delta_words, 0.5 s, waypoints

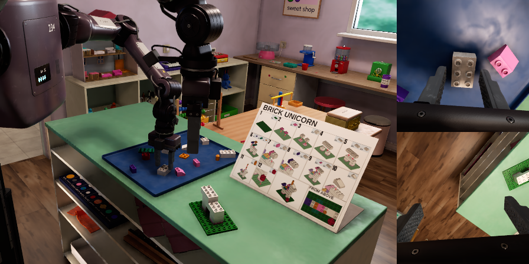R 5 266 629, 0 100 0, 4 0 100, 110. L -98 605 1134, 0 100 0, 90 0 -44, 44. Base. Camera 644, 2 38 92, 100 -5 0

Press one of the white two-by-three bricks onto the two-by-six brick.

R right 1 L down 16 tipaway 0 B500500500
